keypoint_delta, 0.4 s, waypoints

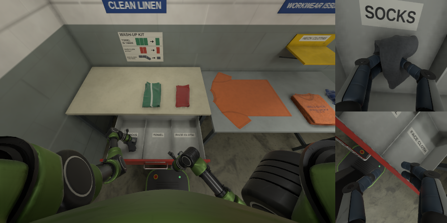R 65 812 132, 0 94 34, 65 -26 72, 44, tips 0 -31 145, 12 30 147, -12 30 147. L -343 1024 310, 1 100 1, 100 -1 0, 11, tips 0 21 144, 12 -8 145, -12 -6 145. Base. Camera 1707, 0 84 54, 100 0 0

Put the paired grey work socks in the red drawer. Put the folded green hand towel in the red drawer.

R500500500497501497502499503t500499499i500501500m500501500 L500500500536500500466501500t500514502i500476502m500472502 B500500500
